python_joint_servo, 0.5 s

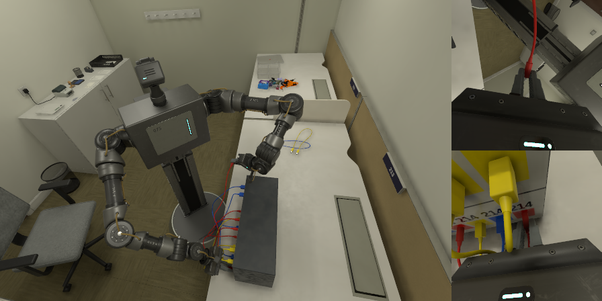R joints 62 20 -107 73 -10 -15 -100, 624 -43 41, 48 53 -70, 74 -67 0, 11. L joints 97 41 -120 117 -62 55 -60, 272 228 288, -83 -29 -48, -25 -57 78, 12. Torso joints 809. Base. Camera 925 -136 1127, -63 31 -71, 52 85 -9
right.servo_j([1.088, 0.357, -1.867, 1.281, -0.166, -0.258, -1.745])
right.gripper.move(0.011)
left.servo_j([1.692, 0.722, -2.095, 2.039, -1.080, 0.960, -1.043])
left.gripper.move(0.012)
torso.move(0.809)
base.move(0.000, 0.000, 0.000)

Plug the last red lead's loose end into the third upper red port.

right.servo_j([1.088, 0.315, -1.858, 1.217, -0.174, -0.233, -1.738])
right.gripper.move(0.000)
left.servo_j([1.693, 0.719, -2.105, 2.020, -1.088, 0.972, -1.071])
left.gripper.move(0.000)
